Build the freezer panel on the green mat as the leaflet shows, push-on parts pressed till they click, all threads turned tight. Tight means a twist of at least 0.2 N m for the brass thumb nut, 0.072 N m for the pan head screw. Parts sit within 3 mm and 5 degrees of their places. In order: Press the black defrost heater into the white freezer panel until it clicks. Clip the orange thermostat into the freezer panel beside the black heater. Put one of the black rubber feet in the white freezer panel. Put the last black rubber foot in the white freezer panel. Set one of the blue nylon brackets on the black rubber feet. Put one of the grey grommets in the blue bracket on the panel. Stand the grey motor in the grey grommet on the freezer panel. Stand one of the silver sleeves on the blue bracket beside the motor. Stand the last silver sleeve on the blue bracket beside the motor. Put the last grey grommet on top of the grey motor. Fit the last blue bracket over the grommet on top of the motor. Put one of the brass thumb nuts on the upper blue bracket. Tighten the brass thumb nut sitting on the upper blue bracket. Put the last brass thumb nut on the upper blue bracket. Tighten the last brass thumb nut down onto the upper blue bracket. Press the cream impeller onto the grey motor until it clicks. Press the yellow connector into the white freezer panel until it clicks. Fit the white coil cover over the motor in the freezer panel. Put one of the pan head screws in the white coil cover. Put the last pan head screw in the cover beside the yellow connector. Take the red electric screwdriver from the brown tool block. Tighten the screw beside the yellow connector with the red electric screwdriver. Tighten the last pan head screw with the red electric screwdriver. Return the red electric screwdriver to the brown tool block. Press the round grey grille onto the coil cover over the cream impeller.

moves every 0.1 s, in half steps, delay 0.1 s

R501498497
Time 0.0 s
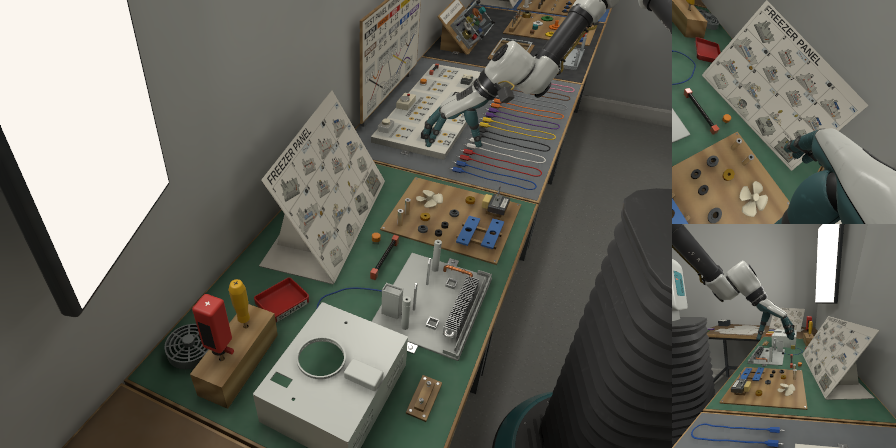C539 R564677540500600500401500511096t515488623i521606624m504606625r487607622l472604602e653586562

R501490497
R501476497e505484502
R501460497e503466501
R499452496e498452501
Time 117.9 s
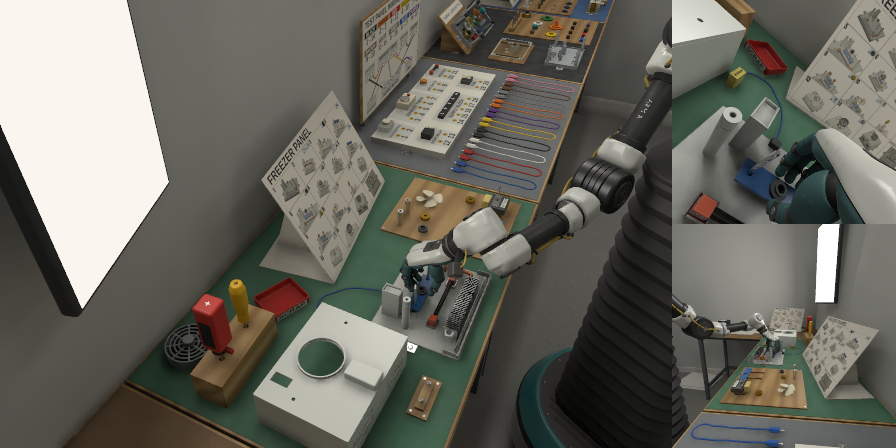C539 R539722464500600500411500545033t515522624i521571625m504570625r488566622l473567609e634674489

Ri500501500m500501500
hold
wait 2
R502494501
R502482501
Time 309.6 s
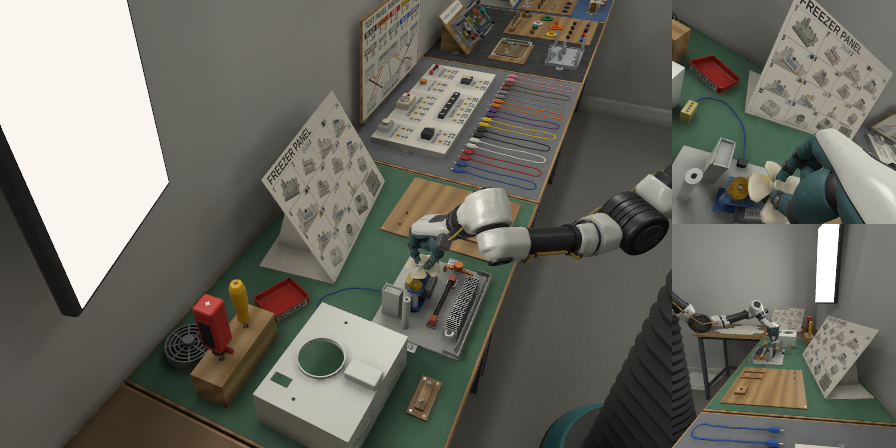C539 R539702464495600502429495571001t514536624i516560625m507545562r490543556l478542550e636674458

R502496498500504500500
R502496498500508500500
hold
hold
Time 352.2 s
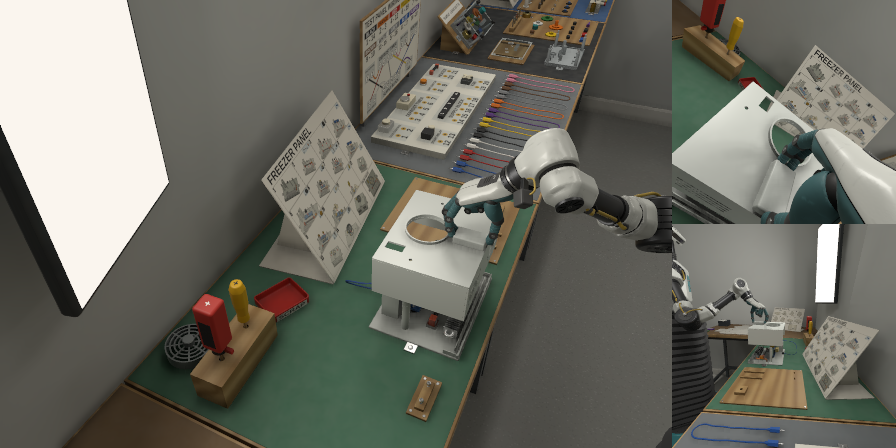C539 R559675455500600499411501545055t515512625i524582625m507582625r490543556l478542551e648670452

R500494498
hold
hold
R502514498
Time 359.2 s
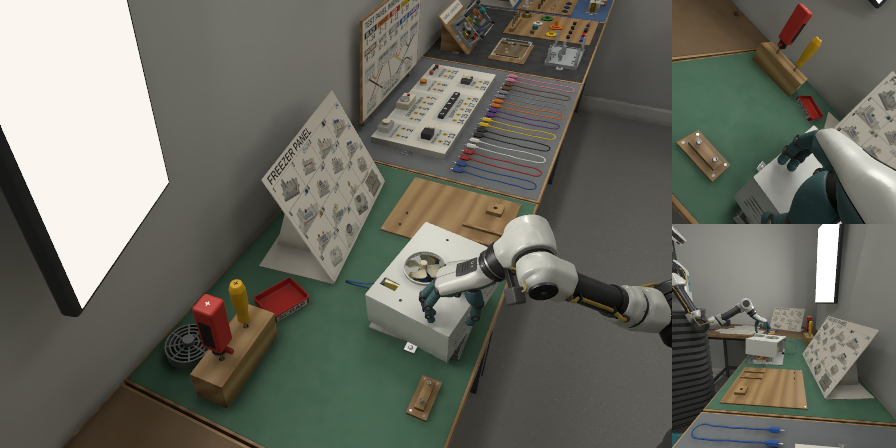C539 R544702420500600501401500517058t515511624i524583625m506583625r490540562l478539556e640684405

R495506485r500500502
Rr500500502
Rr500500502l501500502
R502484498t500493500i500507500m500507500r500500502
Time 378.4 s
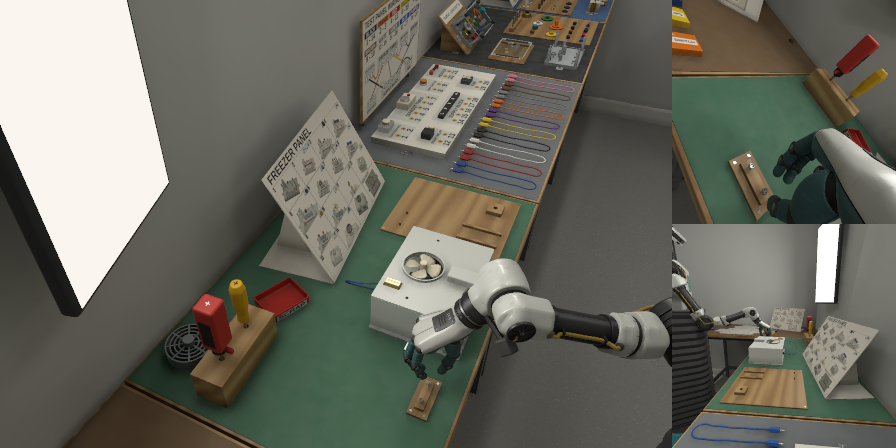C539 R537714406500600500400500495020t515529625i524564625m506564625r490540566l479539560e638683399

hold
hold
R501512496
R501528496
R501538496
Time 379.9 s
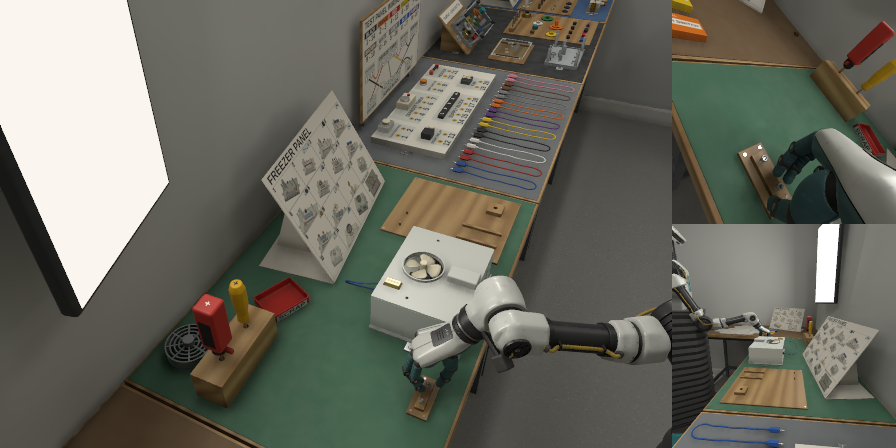C539 R537724406500600500400500495020t515529625i524564625m506564625r490540566l479539560e639684399

hold
hold
R502496500
hold
hold
R502496500
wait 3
Rt500506500i500495500m500495500
hold
Rt500506500i500495500m500495500
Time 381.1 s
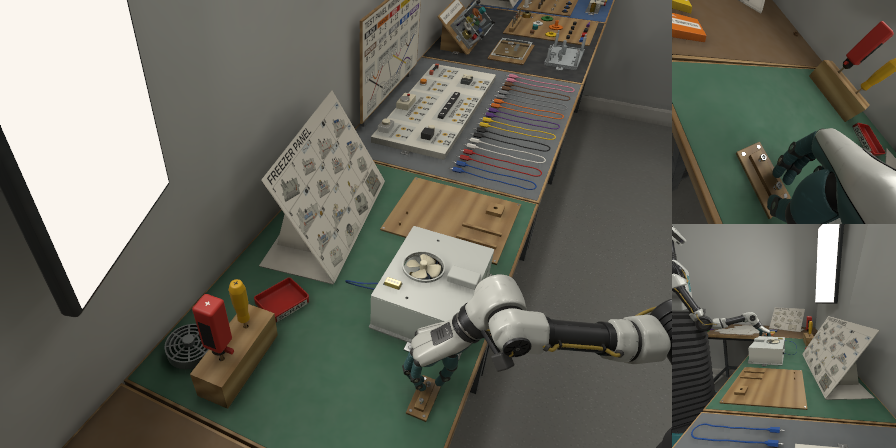C539 R537724406500600500400500495013t515533625i524561625m506561625r490540566l479539560e639684399

Rt500506500i500495500m500495500
Rt500505500i500495500m500495500
Rt500505500i500495500m500495500
Rt500505500i500494500m500495500
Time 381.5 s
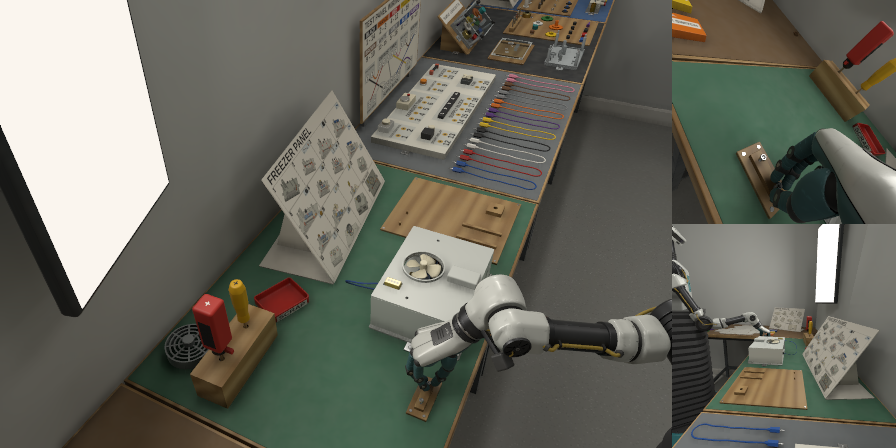C539 R537724406500600500400500495002t515538625i524555626m506555626r490540566l479539560e639684399

Rt500504498i500499499m500499499
Rt500505498i499499499r500500499l500500499
Rt500504498r500500498l500500498
hold
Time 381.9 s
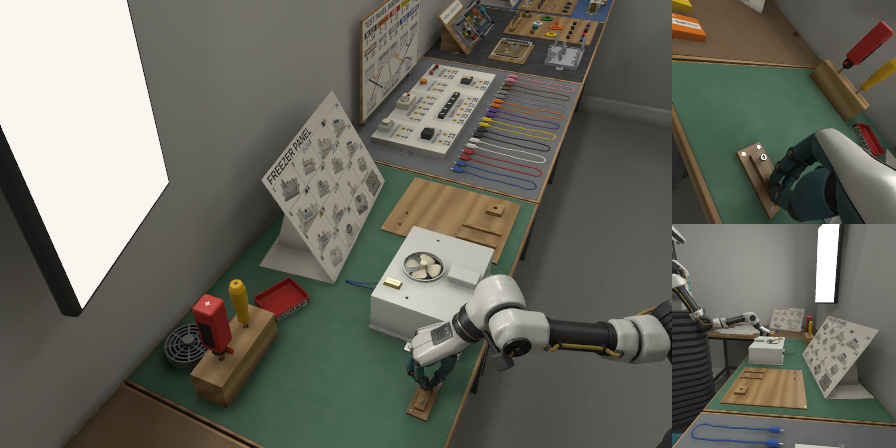C539 R537724406500600500400500495000t515540624i524555626m506555625r490540565l478539559e639684399

Rm500498499r500501498l501501498
hold
hold
R502490500
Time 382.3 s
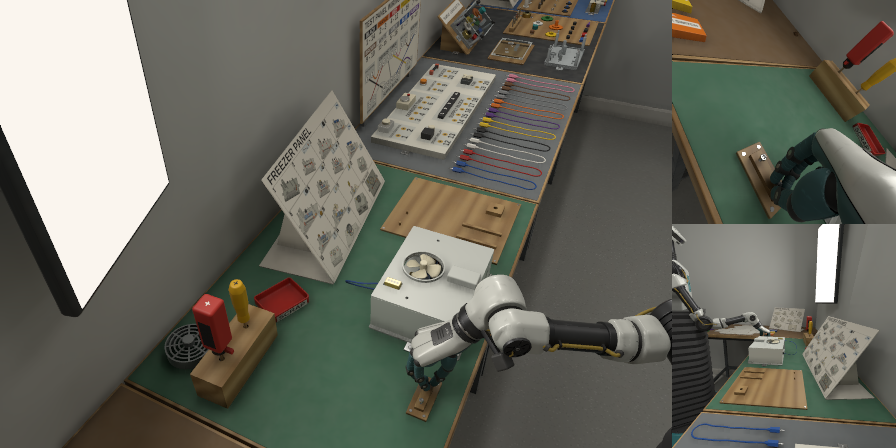C539 R537724406500600500400500495000t515540624i524555626m506555625r490541563l479540557e639684399

R502484500
R500478500
R502480498
R502484498
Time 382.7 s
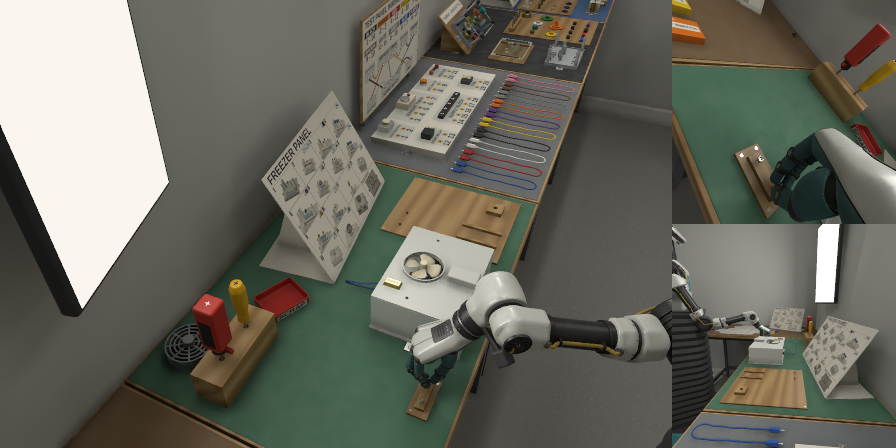C539 R537721406500600500400500495000t515540624i524555626m506555625r490541563l479540557e639684399

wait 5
R502498498
hold
hold
R502496498
hold
hold
R503464506
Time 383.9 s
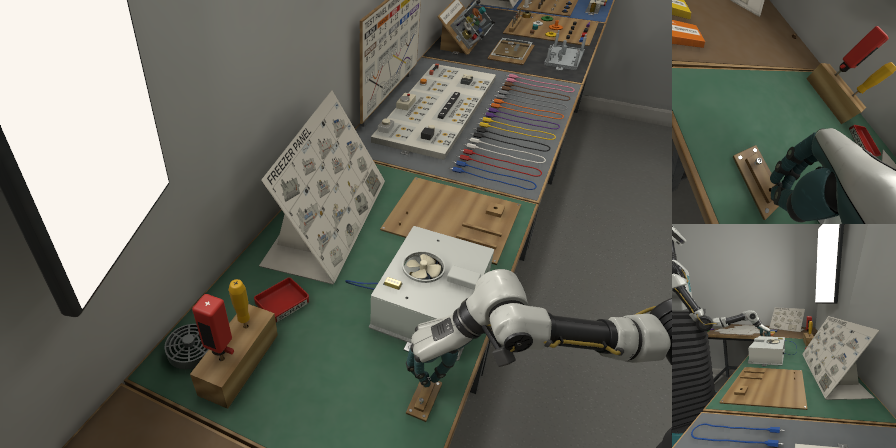C539 R537720406500600500400500495000t515540624i524555626m506555625r490541563l479540557e639684399

R504430520500502500500
R505404550500504500500
R511408579500504500500
R514418605502504500500
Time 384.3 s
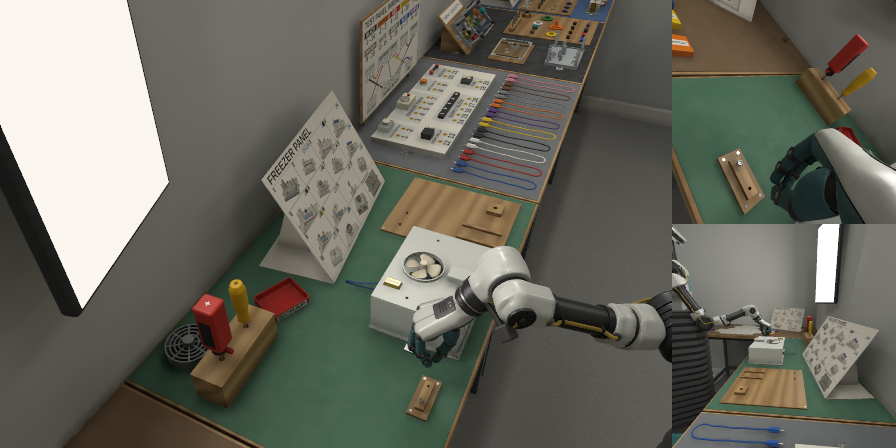C539 R538706414500600500400500497000t515540624i524555626m506555625r490541563l479540557e637683406

R518432617500506500500
R521448622500514500500
R526462625500522500500
R528476627500530500500
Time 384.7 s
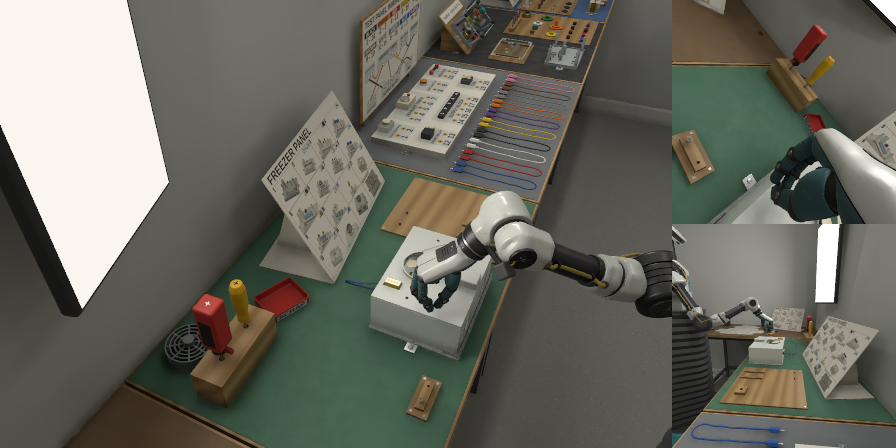C539 R541696437500600500400500505000t515540624i524555626m506555625r490541563l479540557e638679429

R531484631500536500500
R531490631500538500500
R529492631502536500500
R527490631502534500500
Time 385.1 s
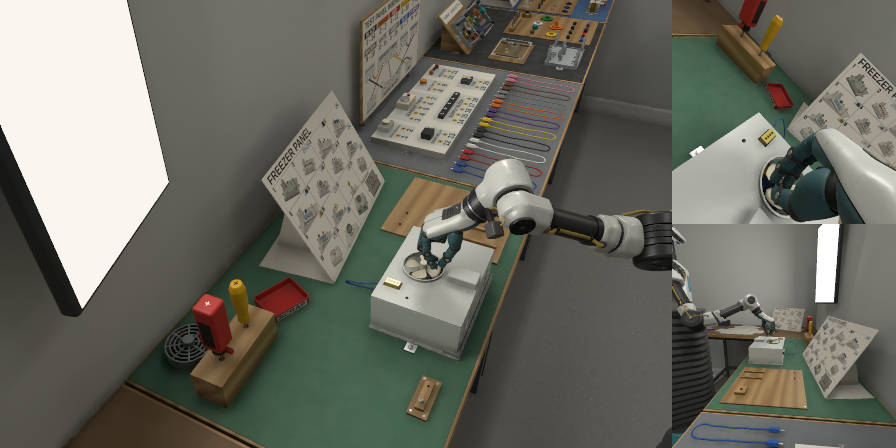C539 R546694463500600500404500528000t515540624i524555626m506555625r490541563l479540557e646672449

R526492625502530500500
R519506602500524500500
R513520571500516500500
R509520537500510500500
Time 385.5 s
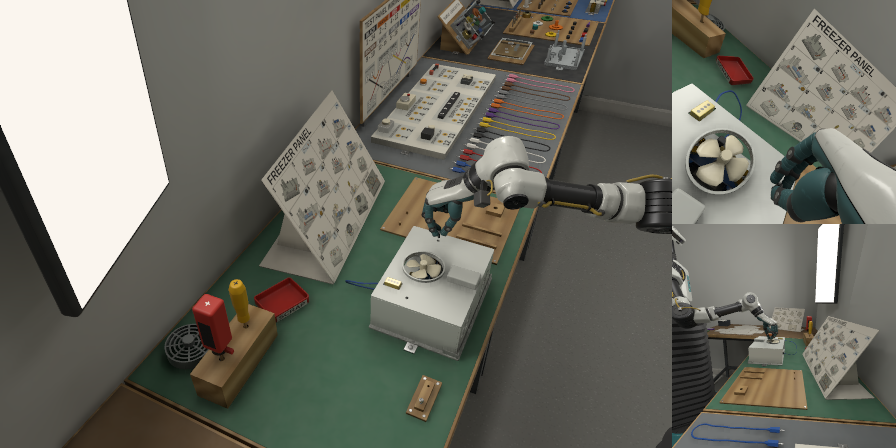C539 R550696483500600500410500543000t515540624i524555626m506555625r490541563l479540557e650664459

hold
hold
hold
hold
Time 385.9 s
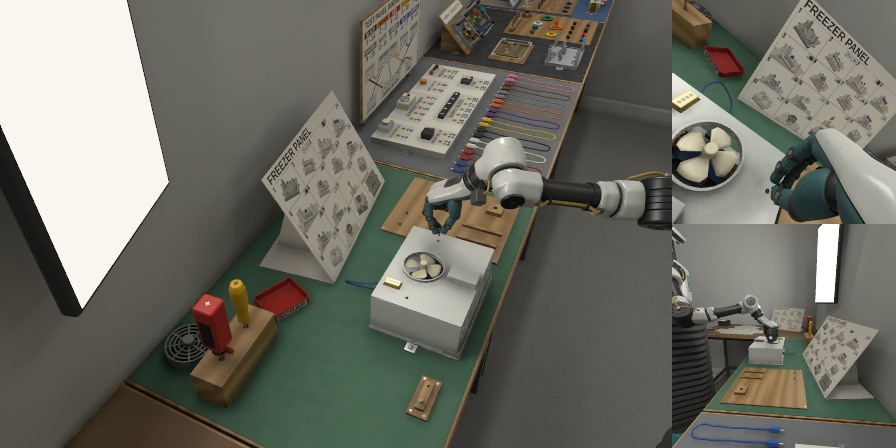C539 R551697485500600500411500545000t515540624i524555626m506555625r490541563l479540557e651664460

hold
R500506500
R500514500
R500518500
R502514500
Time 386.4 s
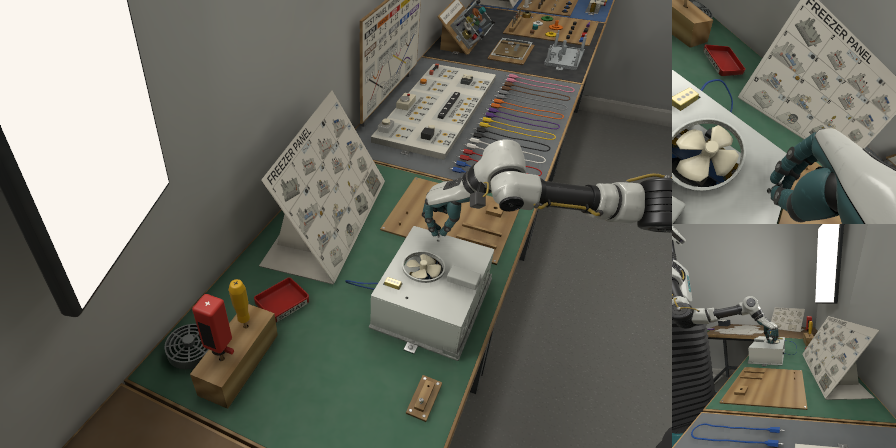C539 R550700485500600500411500545000t515540624i524555626m506555625r490541563l479540557e650665459

R502510500
R502506498
hold
hold
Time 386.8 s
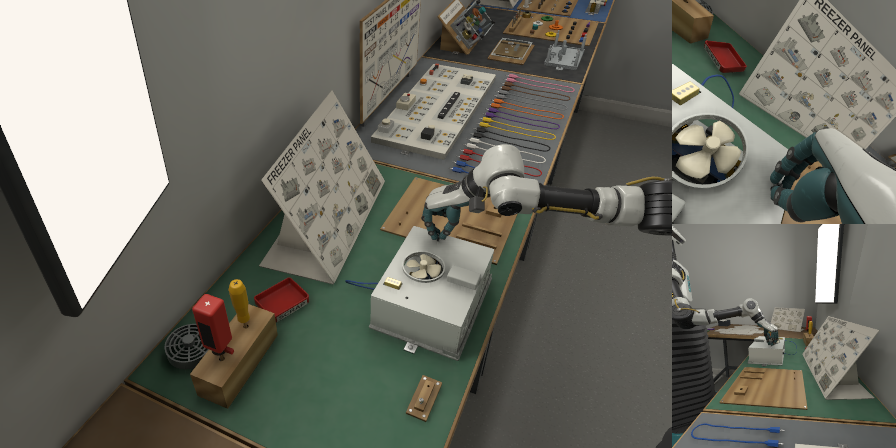C539 R550702486500600500411500545000t515540624i524555626m506555625r490541563l479540557e651666458

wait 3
R502498498
R502500498
R502502498
R502502498
hold
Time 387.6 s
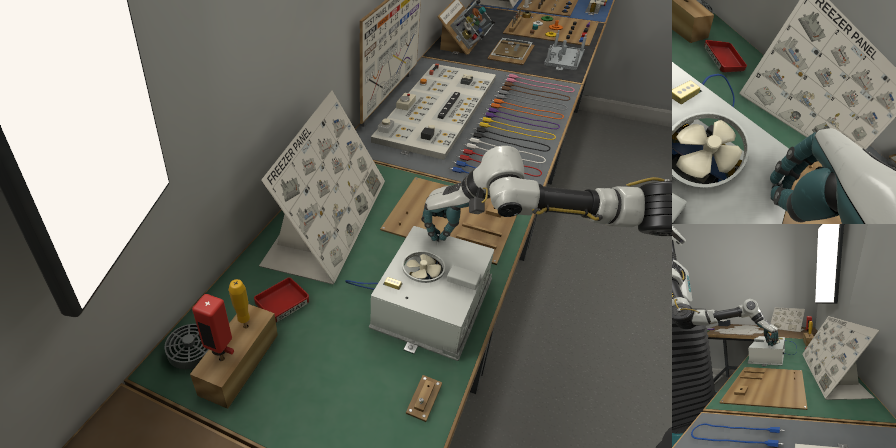C539 R551702486500600500411500545000t515540624i524555626m506555625r490541563l479540557e651666458

hold
hold
hold
hold
R500498498
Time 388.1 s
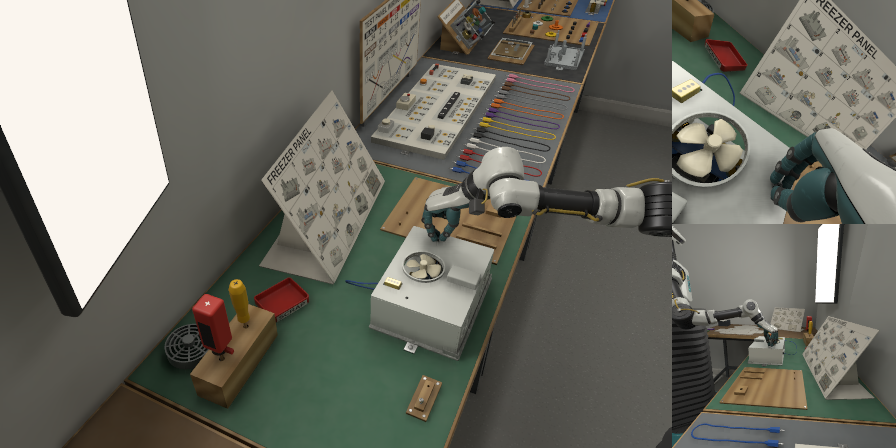C539 R551703485500600500411500545000t515540624i524555626m506555625r490541563l479540557e651666458

R500500498
hold
R502498500
hold
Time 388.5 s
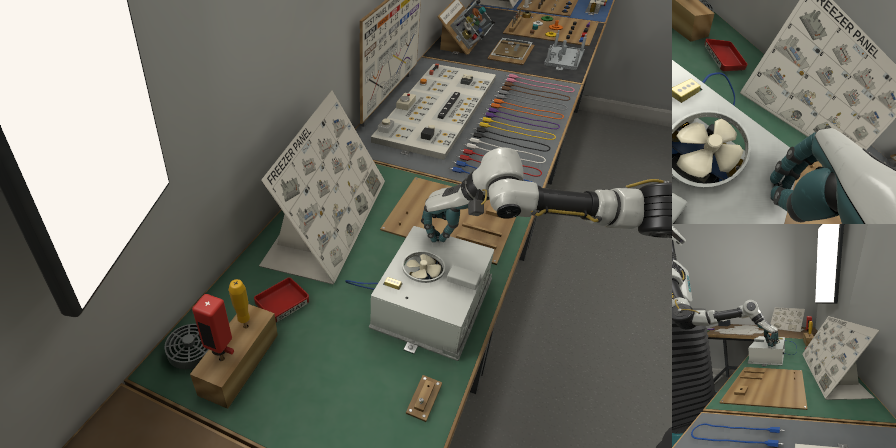C539 R550703486500600500411500545000t515540624i524555626m506555625r490541563l479540557e651666458

hold
hold
Rt500501500m500499500
Rt499500500i500499500m500499500
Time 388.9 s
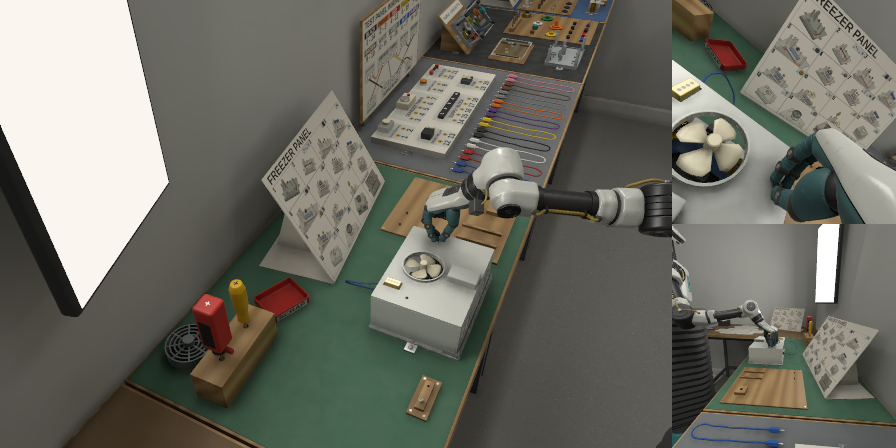C539 R551703486500600500411500545000t515540624i524555626m506555625r490541563l479540557e651666458

Rt500498500i500502500m500502500
Rt500497499i500505500m500505500
Rt500493500i500508500m500509500r500500501l500500501
Rt500492500m500506500r500500502
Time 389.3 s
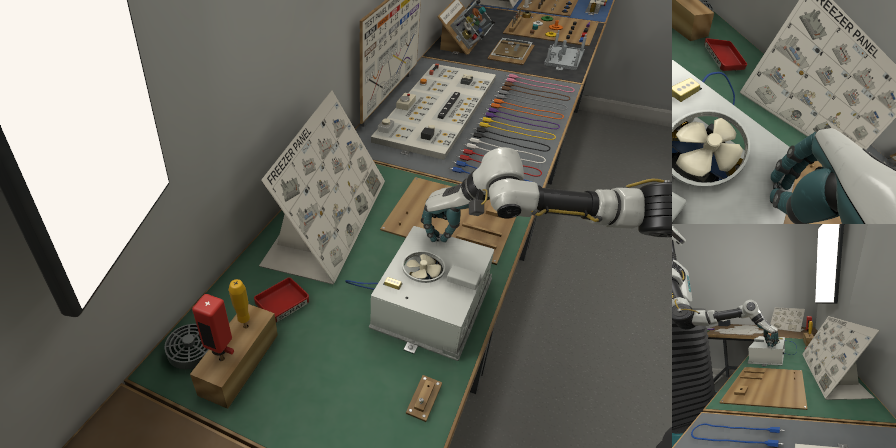C539 R551703486500600500411500545009t515535624i524559626m506560625r490541563l479540557e651666458

Rt500495500l500500502
Ri500501500l500499501
Rr500499501l500499501
Rl500499501
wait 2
R499470486500496500500t500499500i500501500m500502500
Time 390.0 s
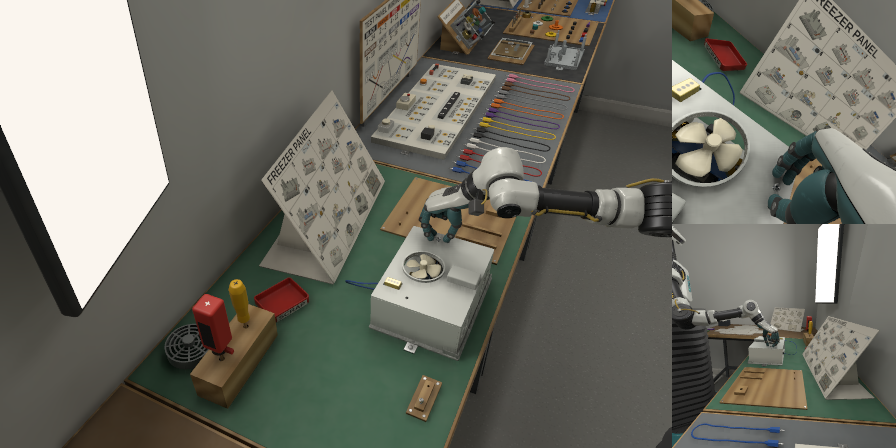C539 R550703486500600500411500545018t515531624i524563626m506563625r490540566l479539559e651666458

R494446471500492500500
R485442434500482500500m500501500
R477460399500472500500
R468478374500462500500
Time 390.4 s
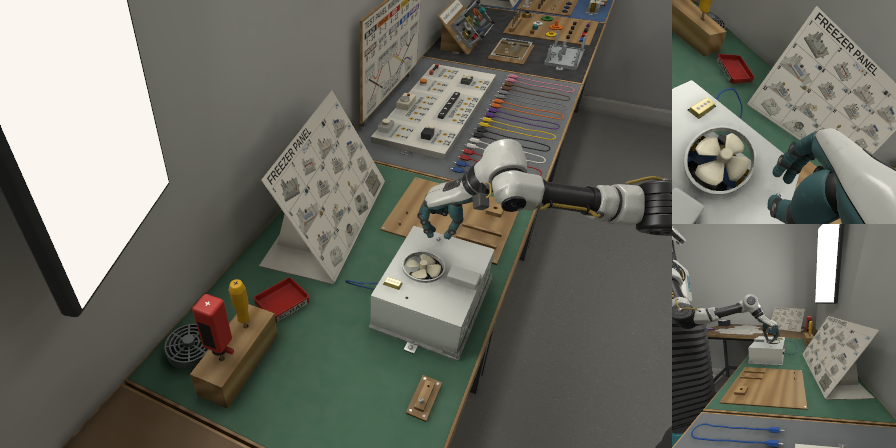C539 R548695475500600500407500536020t515530624i524564626m506564625r490540566l479539559e648667456

R461486371500458500500
R459494371500454500500
R460496373500454500500
R462500373500454500500
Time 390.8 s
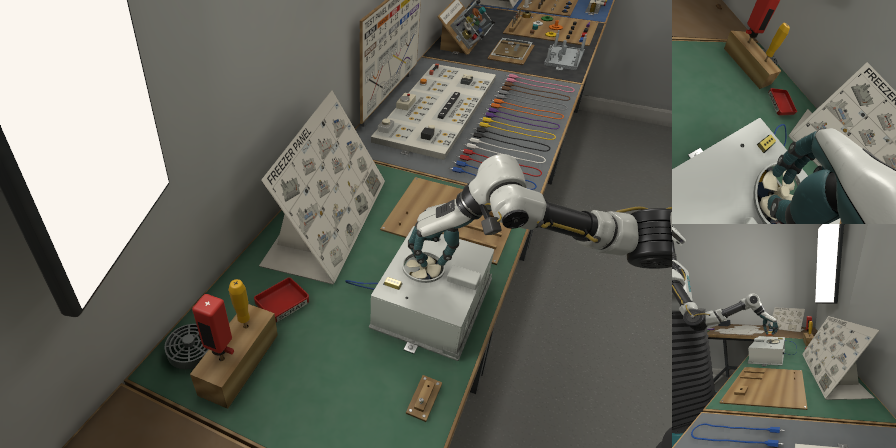C539 R540694451500600501400500507020t515530624i524564626m506564625r490540566l479539559e639674440

R462504373500454500500
R468512372500458500500
R472518371500464500500
R482530373498472500500
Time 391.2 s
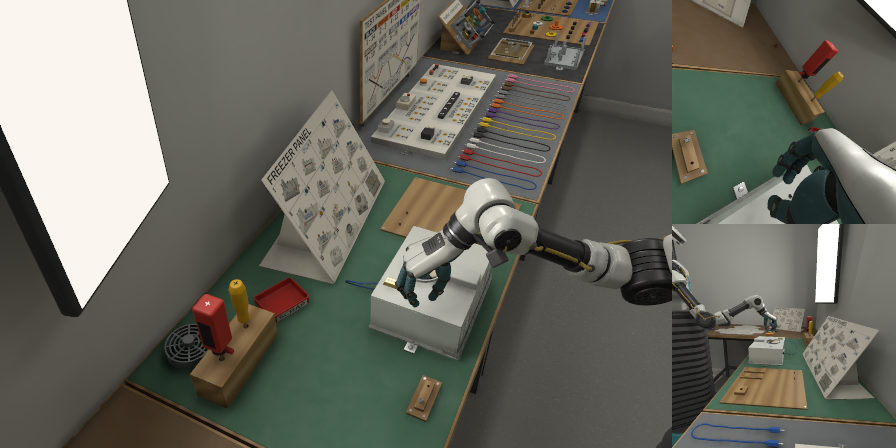C539 R534696427500600501402500480020t515530624i524564626m506564625r490540566l479539559e630676422

R488540374498480500500
R500552380500486500500
R503558387
R506562413500496500500
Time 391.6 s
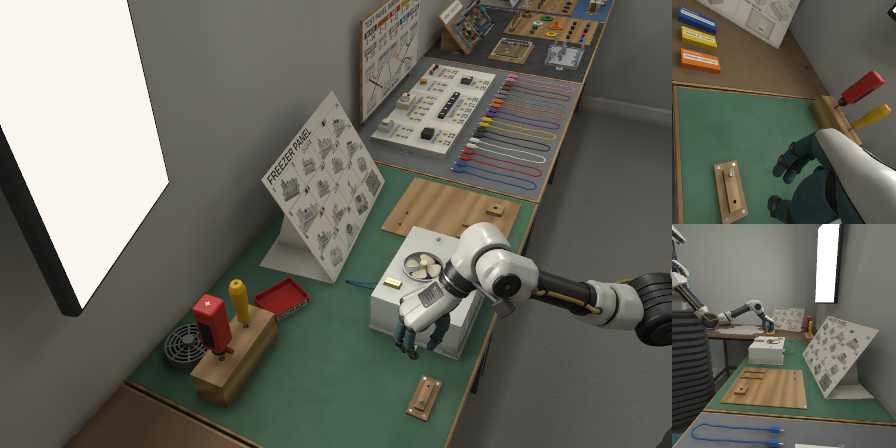C539 R532706404500600500405501469020t515530624i524564626m506564625r490540566l479539559e630679403

R503560440
R503540473500498502500
hold
hold
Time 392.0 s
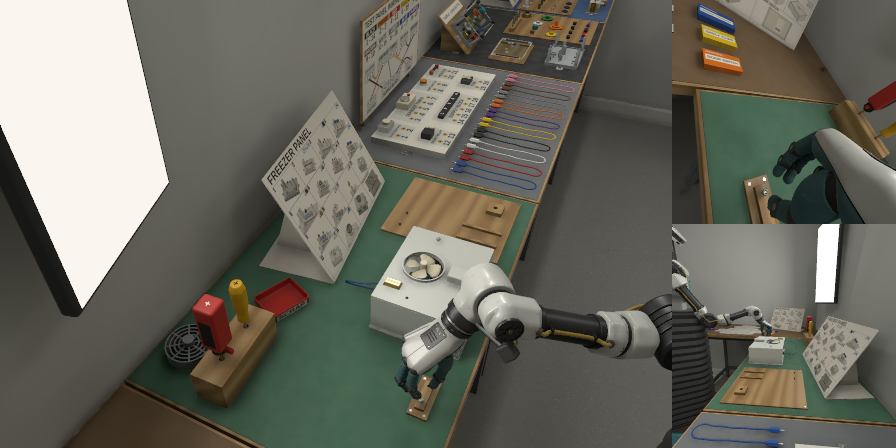C539 R532715397500600500405500468020t515530624i524564626m506564625r490540566l479539559e632680397

R502496498
hold
R502504498
R502518498
R502532500
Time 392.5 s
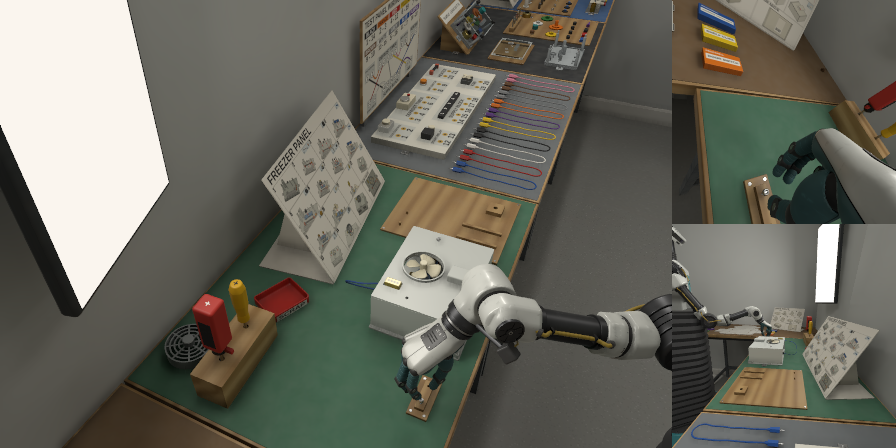C539 R532715397500600500405500468020t515530624i524564626m506564625r490540566l479539559e632680397

R502538498
R502532500
R502524498
R502512498
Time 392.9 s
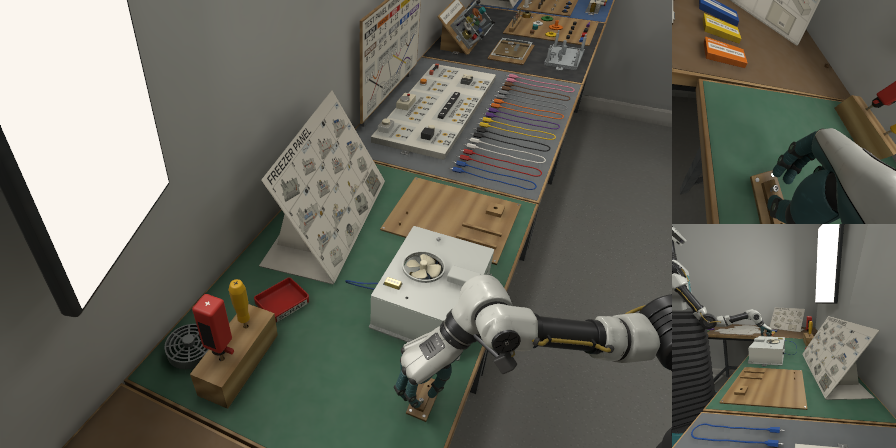C539 R532722397500600500405500468020t515530624i524564626m506564625r490540566l479539559e633681398

R502504498
hold
hold
Rt500505500i500494500m500496500
hold
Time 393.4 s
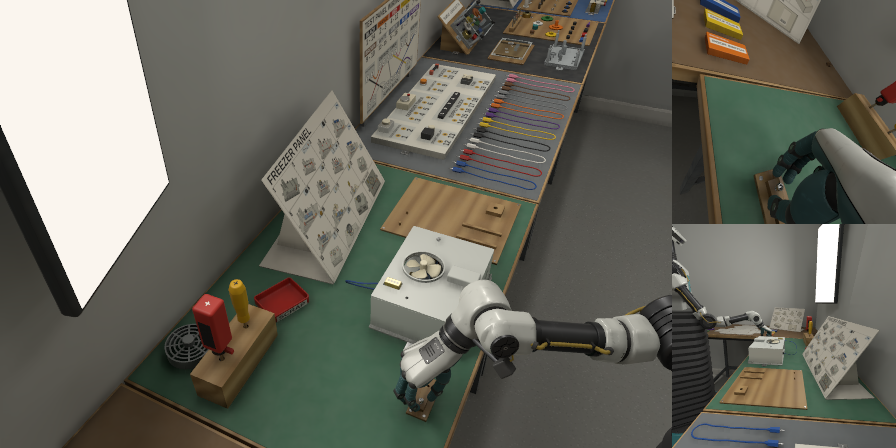C539 R532724397500600500405500468020t515530624i524564626m506564625r490540566l479539559e633681398

Ri500493499m500496500
Rt500504500i500493499m500495500
Rt500504500i500494500
Rt500504500m500495500
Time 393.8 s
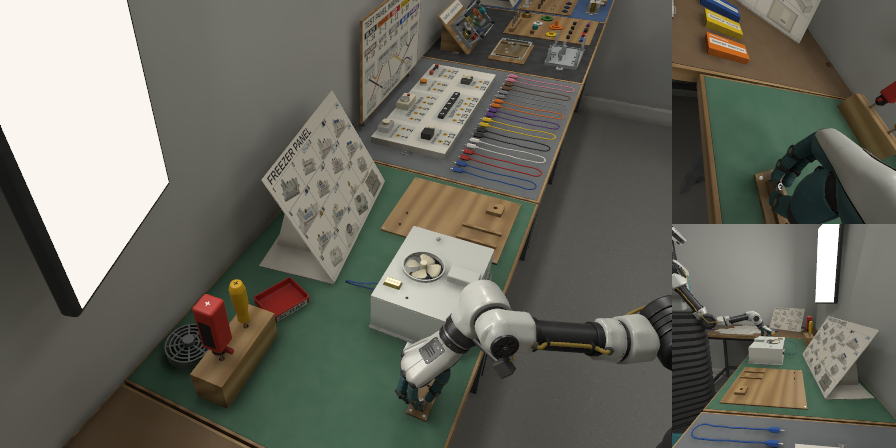C539 R532724397500600500405500468007t515535624i524555625m506558625r490540566l479539559e633681398

Rt500504500i500496500m500495500
Rm500498500
Rt500503499i499498499m500500499l500500499
Rr500500498l500501498
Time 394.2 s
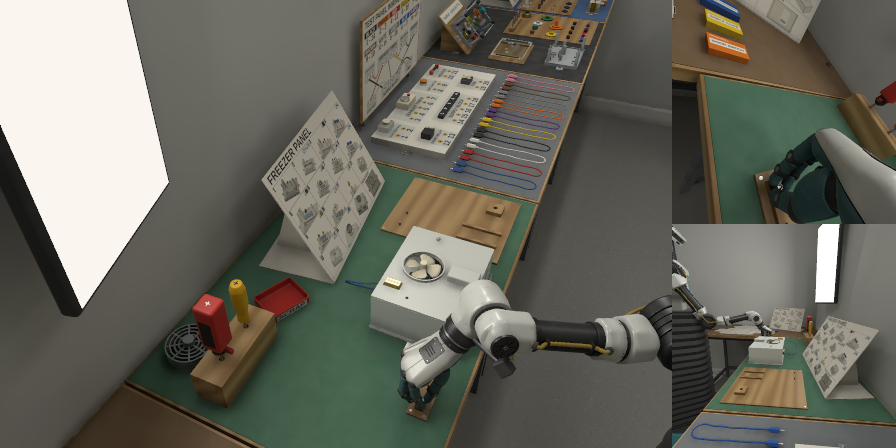C539 R532724397500600500405500468001t515538625i524552626m506555626r490540566l479539559e633681398

Rt500505499i499498500m500497499
Rt500504499
hold
Rr499501499l501500499
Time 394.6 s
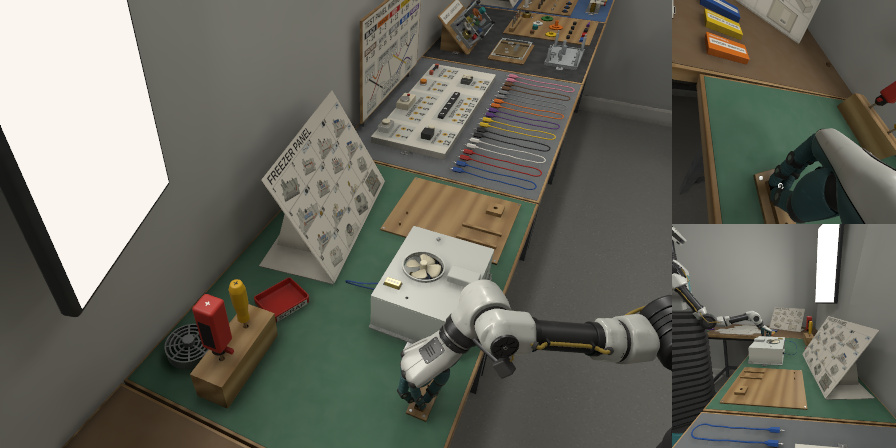C539 R532724397500600500405500468000t515539625i524551626m507556626r491540564l478540558e633681398

hold
hold
R502492498
R502484498
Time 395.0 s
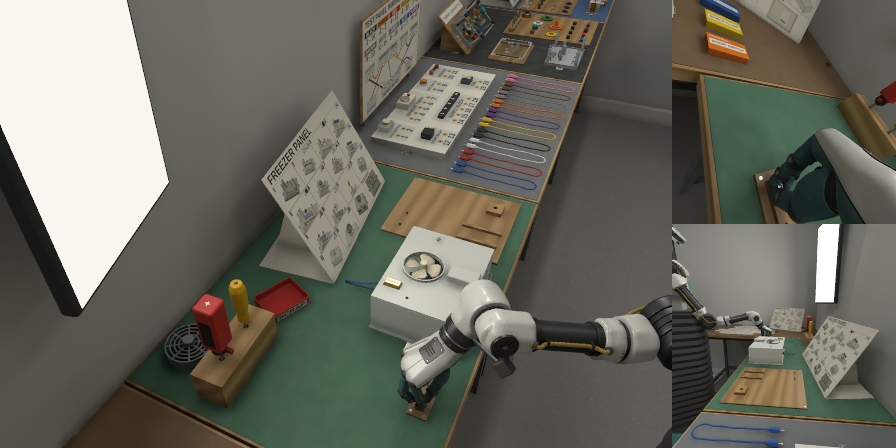C539 R532724397500600500405500468000t515538625i524551626m507556626r490541563l479540557e633681398

R502480498
R502480500
R502486500
R502490498
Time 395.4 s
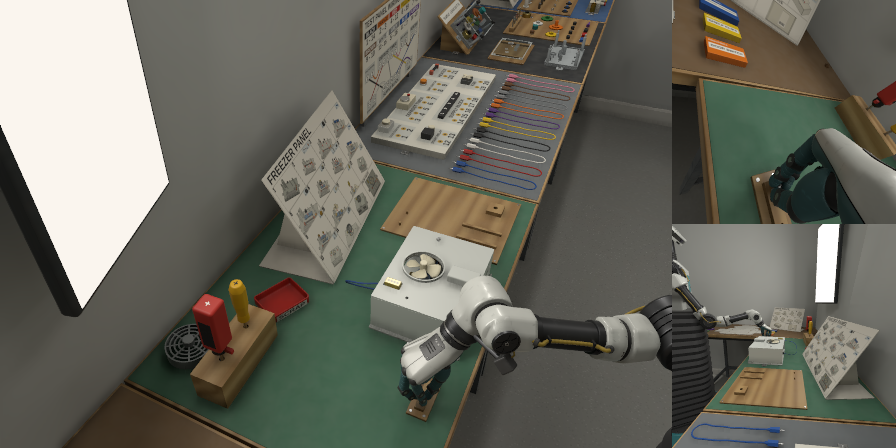C539 R532721397500600500405500468000t515538625i524551626m507556626r490541563l479540557e633681398

hold
R502496498
hold
R500482502
R501454508
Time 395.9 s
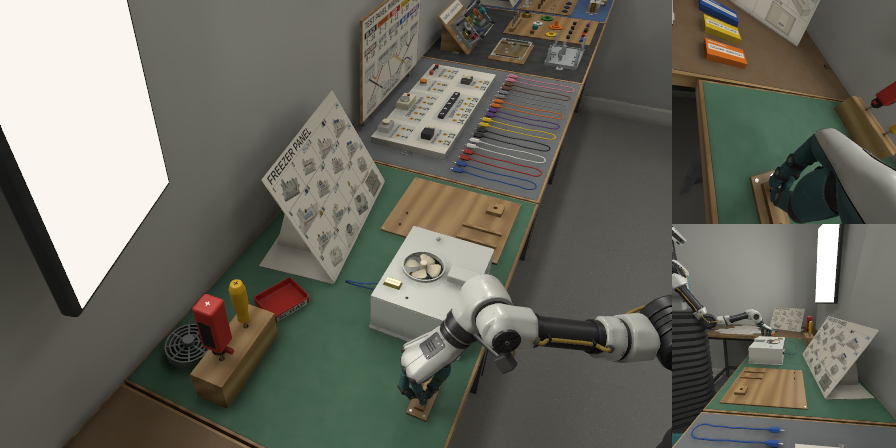C539 R532721397500600500405500468000t515538625i524551626m507556626r490541563l479540557e633681398

R499426527
R496414554500498500500
R493418581
R490428598498504498500
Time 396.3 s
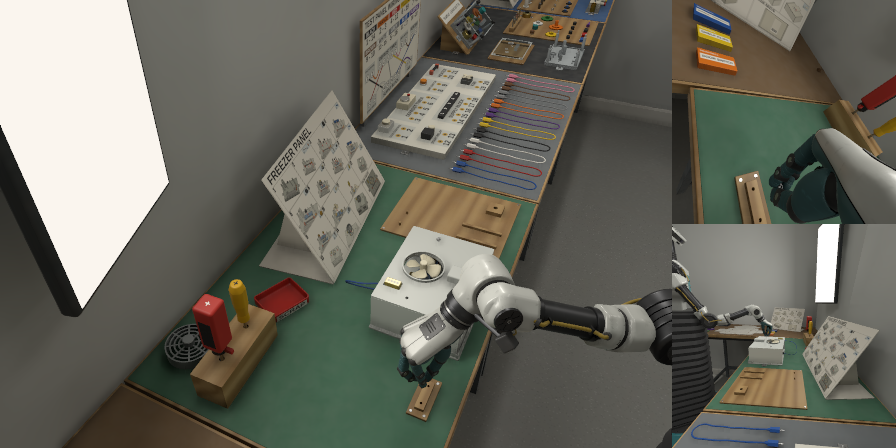C539 R531708404500600500405500468000t515538625i524551626m507556626r490541563l479540557e629679405

R487440604498516498500
R484450611500528498500
R489458612500532500500
R495466615500530500500
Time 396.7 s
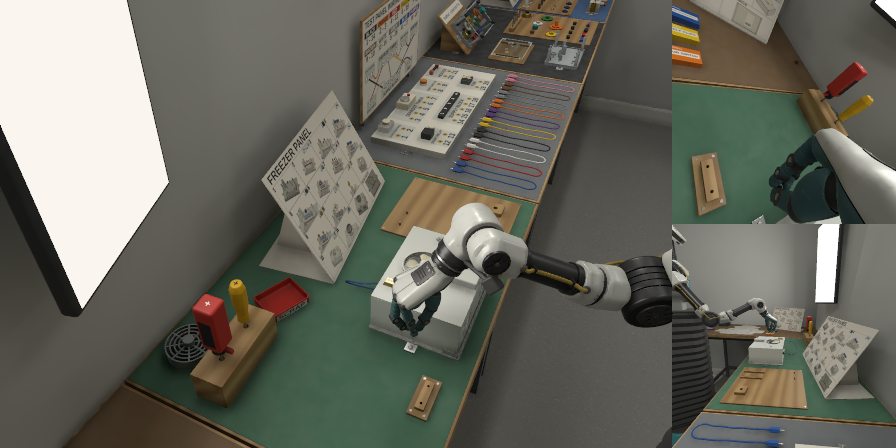C539 R529698424501600499402501479000t515538625i524551626m507556626r490541563l479540557e625674420

R503482601500524500500
R506508576502518500500
R508522543
R505516517
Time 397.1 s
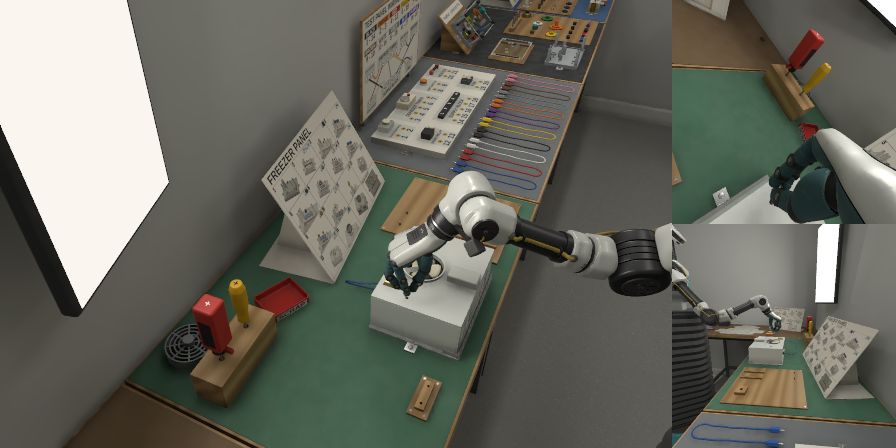C539 R529696442501600499400501493000t515538625i524551626m507556626r490541563l479540557e627672430

R502502502500502502500
hold
hold
R502504498
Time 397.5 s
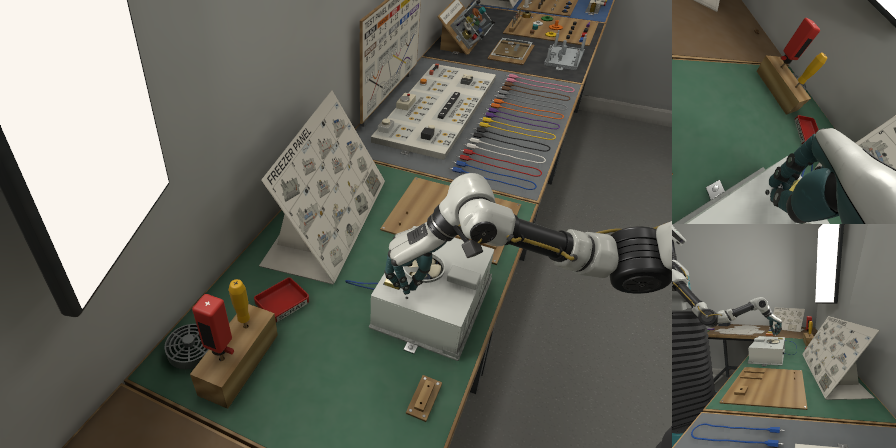C539 R529698443500600500400500495000t515538625i524551626m507556626r490541563l479540557e628672430

R502512498
R502514498
R502510498
R504506497
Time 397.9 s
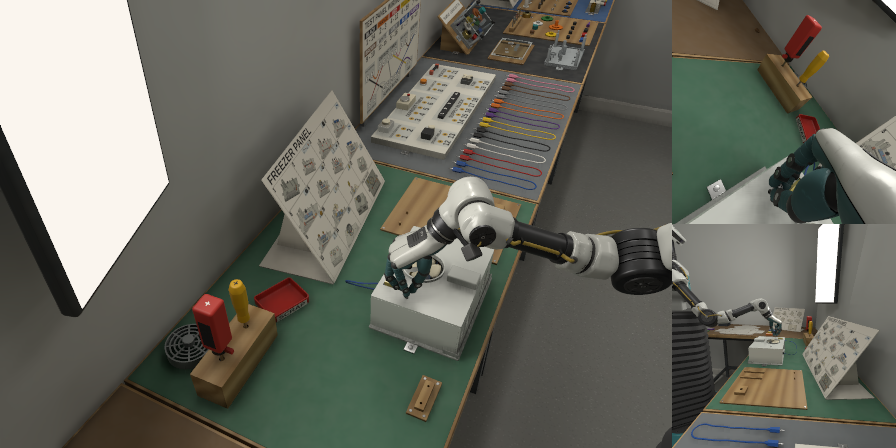C539 R529700443500600499400500495000t515538625i524551626m507556626r490541563l479540557e628672430

R504504497
hold
hold
hold
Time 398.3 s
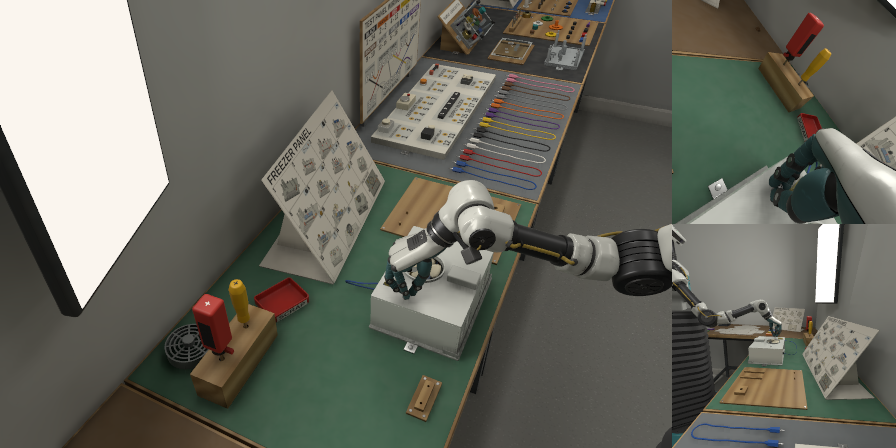C539 R529702443500600500400500495000t515538625i524551626m507556626r490541563l479540557e628673430

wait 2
R502498498
R502500498
R502502498
R504502497
hold
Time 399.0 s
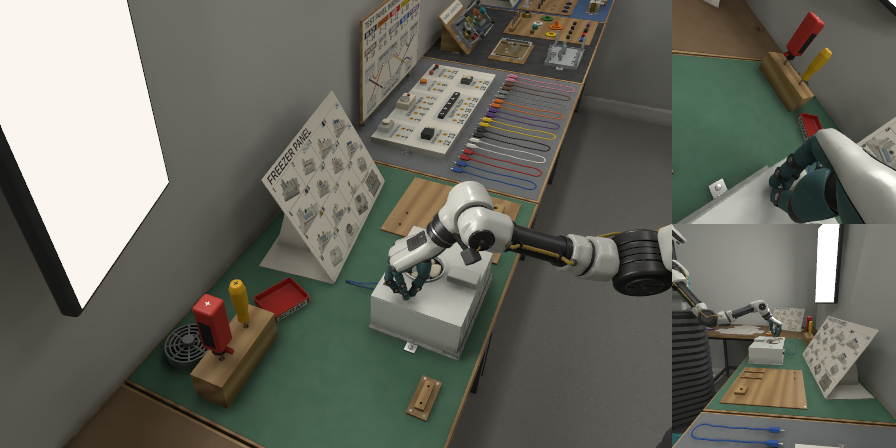C539 R529702443500600500400500495000t515538625i524551626m507556626r490541563l479540557e628673429

hold
hold
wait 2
R502498500
R502500500
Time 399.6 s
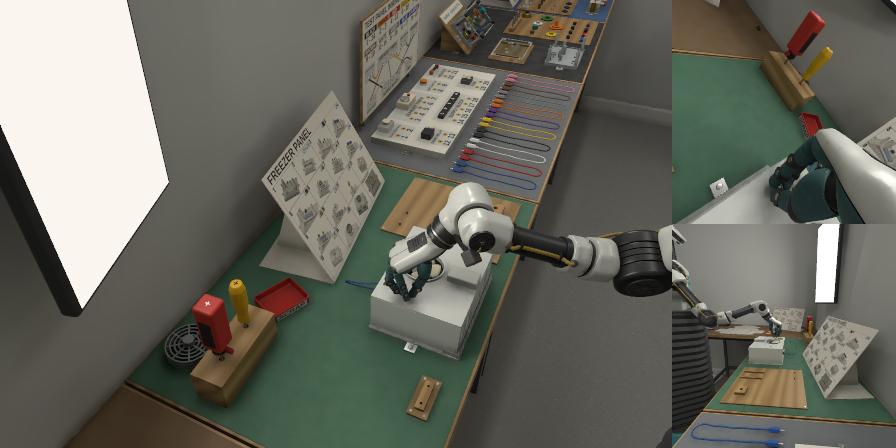C539 R529703443500600500400500495000t515538625i524551626m507556626r490541563l479540557e629673429

hold
R502498498
hold
hold
hold
